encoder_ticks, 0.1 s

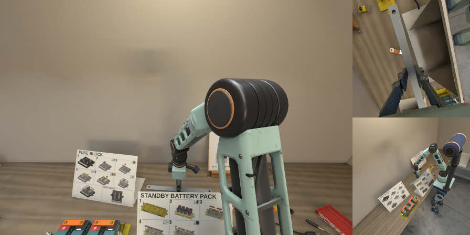R joints -8 22 11 122 -6 37 -62, 408 121 187, -1 0 -100, -100 8 1, 23. Torso joints 450. Base. Camera 12 135 798, 90 0 -44, 0 -100 0
1956,2297,2172,3435,1976,2474,1341,23,450,0,0,2048

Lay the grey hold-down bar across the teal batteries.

1885,2314,2187,3407,1971,2489,1421,12,450,0,0,2048
